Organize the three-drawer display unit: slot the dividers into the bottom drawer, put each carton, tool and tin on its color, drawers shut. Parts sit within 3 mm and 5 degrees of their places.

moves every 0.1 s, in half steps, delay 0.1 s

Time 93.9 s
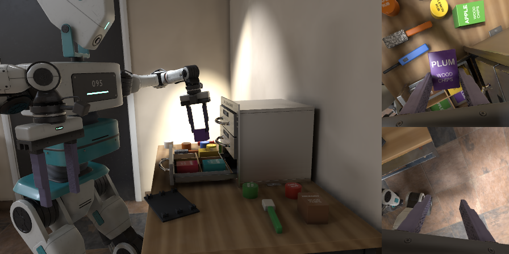C512 R424569396500600500455500411063e353503372 L508569557513599496594486469055e460511624

Re502500501 L484504408516586498500e583516440
L489508410514584497500
L499512418513576499500
L506518427511568500500
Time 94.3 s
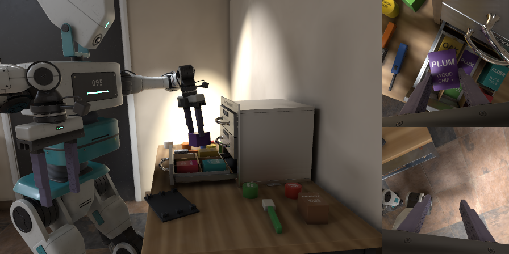C512 R425569396500600500455500411063e353503372 L504570538513599499556491417055e478515611

L513522439509558499500
L516526448509550499500
L511526466504532500500
L504524484503516499500
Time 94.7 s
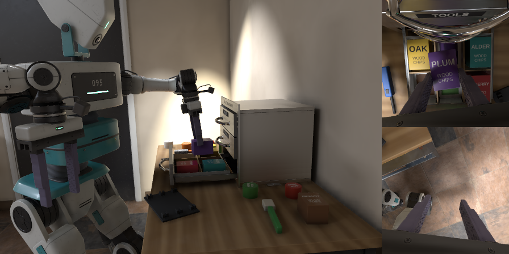C512 R424569396500600500455500411063e353503372 L506575524513599501513499401055e489519597

L501514496
hold
hold
hold
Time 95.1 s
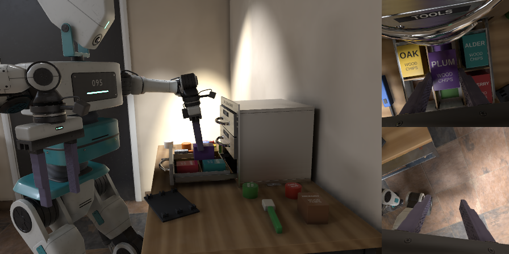C512 R424569396500600500455500411063e353503372 L507578522514599501506500400055e490521595

L516504502
L530510505500498500500
L533516504
L527522502
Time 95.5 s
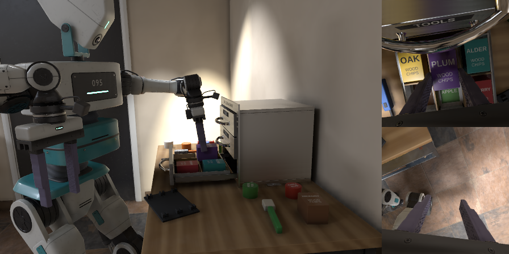C512 R424569396500600500455500411063e353503372 L511580522513599501507500400055e490521595

L515530501
L506534500
L502532501
L500528500500500500510e499502502
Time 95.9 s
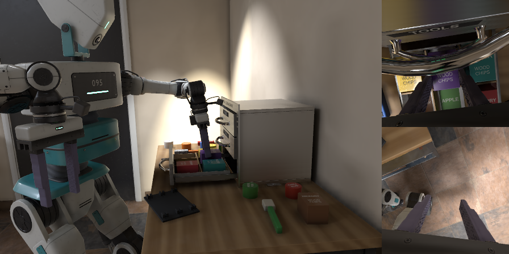C512 R424569396500600500455500411063e353503372 L514586522514599501507500400055e490523595

L500518500500500500508
L500506500
hold
hold
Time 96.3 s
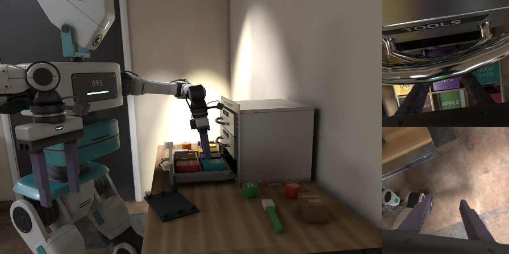C512 R424569396500600500455500411063e353504372 L514590522514599501507500400063e490523595

hold
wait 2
L500478500
L499456502500498500511
L496454511496490500500
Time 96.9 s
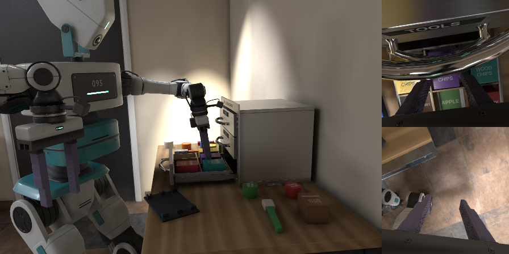C512 R424569396500600500455500411063e353504372 L514586522514599501507500400063e490523595

L491464524492478499500
L486476548486458497500
L481488568479438498500
L484498582475426499500
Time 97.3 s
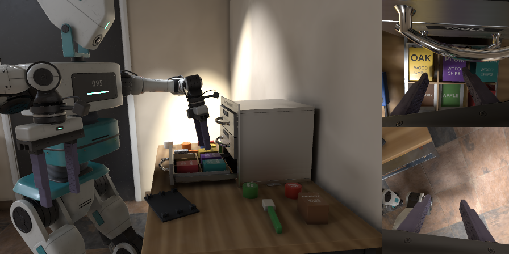C512 R424569396500600500455500411063e353504372 L512579530516599496530492405074e485520603

L491500584471422502500
L500502584469418503500
L508504585468416505500
L517504584469416509500
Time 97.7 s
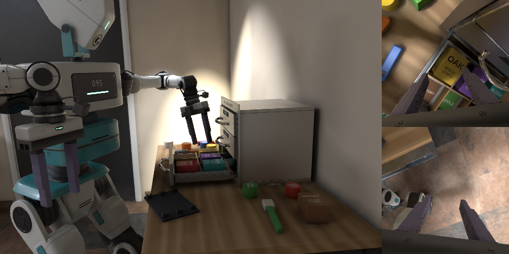C512 R424569396500600500455500411063e353504372 L510580548520597485578475443074e463513622

L525504580469418514500
L531506576470418516500e444484517
L538508574472418517500e459494512
L544508568476418519500e483498504
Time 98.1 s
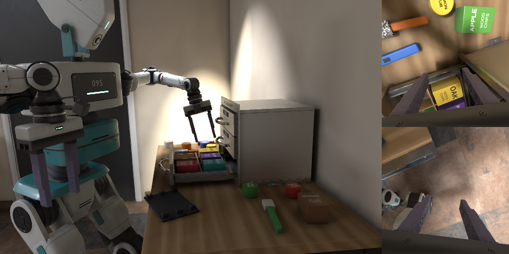C512 R424569396500600500455500411063e353503372 L516581565522594476598479507074e446506630

L548510564479418520500e505500498
L554512555487418523500e526512495
L559514548493418523500
L560514538500420522500
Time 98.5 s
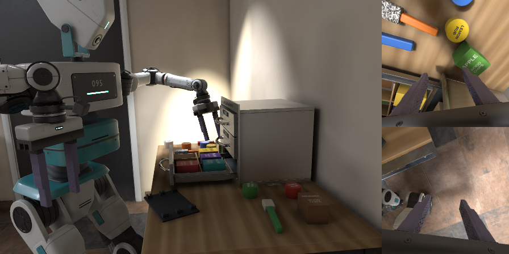C512 R424569396500600500455500411063e353504372 L528583578522595477576498565074e446507630

L558516533507424522500
L551512524511434517500
L543510516511448511500
L531506510509464505500
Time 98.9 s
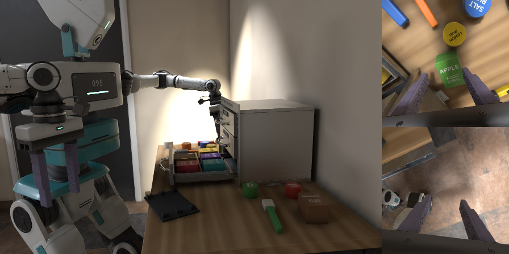C512 R425569396500600500455500411063e353503372 L539586585516598491533503594074e460512624

L519504505507476505500
L509502504504488501500
L504500501
hold
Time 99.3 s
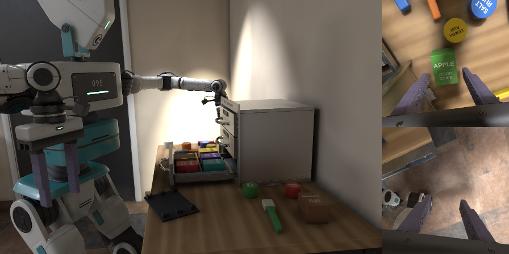C512 R424569396500600500455500411063e353503372 L543587586514599497517500598074e466514621

hold
L500518500
L498536499
L498540499
